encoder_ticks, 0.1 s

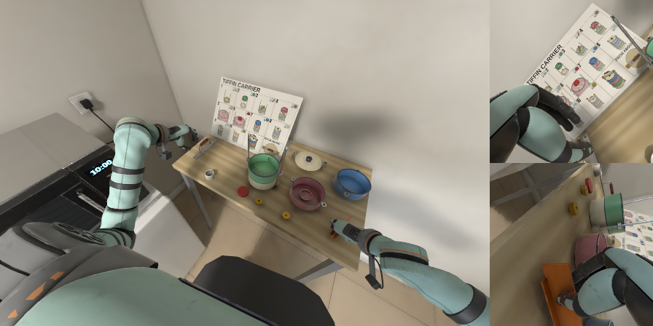R joints 16 62 -47 130 38 -54 11, 366 -197 35, 43 -19 -88, 41 91 0, 0, tips 14 35 104, 18 45 105, 5 44 105. L joints 8 30 24 125 77 -100 24, 434 367 191, 30 -6 -95, -93 20 -31, 25, tips 13 -20 104, 17 -58 105, 3 -58 105. Torso joints 355. Base. Head 20 47. Camera 82 27 593, 62 23 -75, 34 -94 -1
2230,2759,1513,3524,2477,1434,2177,0,14,35,104,18,45,105,5,44,105,2139,2390,2322,3468,2919,914,2318,25,13,-20,104,17,-58,105,3,-58,105,355,0,0,2048,2275,2585

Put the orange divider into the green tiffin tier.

2263,2794,1533,3577,2539,1385,2208,0,18,66,84,16,25,94,4,31,97,2139,2390,2323,3468,2919,914,2317,26,13,-20,104,17,-58,105,3,-58,105,355,0,0,2048,2274,2585
